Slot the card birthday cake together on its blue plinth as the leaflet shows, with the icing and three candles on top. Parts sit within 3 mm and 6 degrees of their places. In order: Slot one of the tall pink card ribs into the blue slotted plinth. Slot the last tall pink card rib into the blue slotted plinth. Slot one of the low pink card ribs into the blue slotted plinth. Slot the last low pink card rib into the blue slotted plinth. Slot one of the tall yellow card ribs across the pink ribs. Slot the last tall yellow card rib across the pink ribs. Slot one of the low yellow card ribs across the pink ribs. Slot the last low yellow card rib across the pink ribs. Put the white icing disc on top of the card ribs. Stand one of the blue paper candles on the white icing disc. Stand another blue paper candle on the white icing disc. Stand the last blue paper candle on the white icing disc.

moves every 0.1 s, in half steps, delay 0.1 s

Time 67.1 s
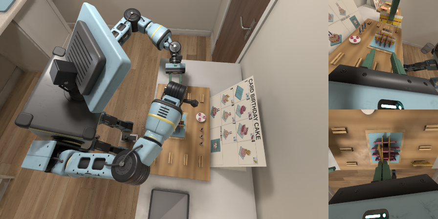C565 R509682330500600500501500400001e471629265 L512690372499538408400500501044e451653467

R505556527500522500500
R504560514500512500500
R502546503
R500526500
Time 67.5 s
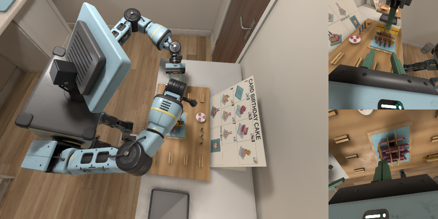C565 R510692335499600500488500401001e473634268 L512690372499538408400500501044e451653467

R498512501
R500504500
R500502500
hold
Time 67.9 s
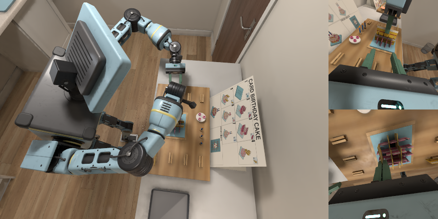C565 R510695335500600500488500401001e473635268 L512690372499538408400500501044e451653467

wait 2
R500502500500502500500
R502506499
R502510499499500498500
R502512499
